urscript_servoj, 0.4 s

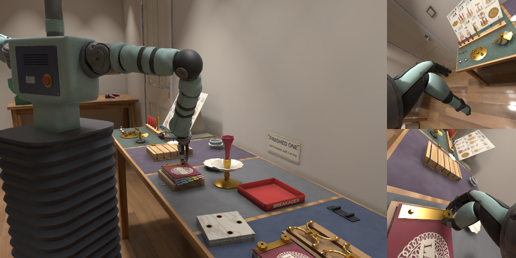R joints 0 92 -54 121 -1 -22 88, 266 -383 866, 0 0 -100, 95 32 0, 17, tips 12 25 104, 19 54 105, 4 54 105. L joints -67 106 56 121 85 -47 55, 378 415 1104, 0 0 -100, -100 0 0, 81, tips 13 10 103, 18 -89 104, 3 -90 105. Torso joints 357. Base. Camera -794 -1026 1289, 85 48 -23, 49 -87 0
servoj([-0.0085, 1.6006, -0.9491, 2.1133, -0.0221, -0.3807, 1.5272]) # right
rq_move(202) # right
set_thumb([0.012, 0.025, 0.104]) # right
set_index([0.019, 0.054, 0.105]) # right
set_middle([0.004, 0.054, 0.105]) # right
servoj([-1.1730, 1.8521, 0.9820, 2.1200, 1.4824, -0.8146, 0.9603]) # left
rq_move(0) # left
set_thumb([0.013, 0.010, 0.103]) # left
set_index([0.018, -0.089, 0.104]) # left
set_middle([0.003, -0.090, 0.105]) # left
set_torso([0.357])
set_base([0.000, 0.000, 0.0000])

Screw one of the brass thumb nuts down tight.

servoj([-0.0596, 1.5716, -0.8962, 2.1510, 0.0214, -0.5387, 1.6445]) # right
rq_move(250) # right
set_thumb([0.019, 0.048, 0.095]) # right
set_index([0.016, 0.036, 0.098]) # right
set_middle([0.004, 0.046, 0.101]) # right
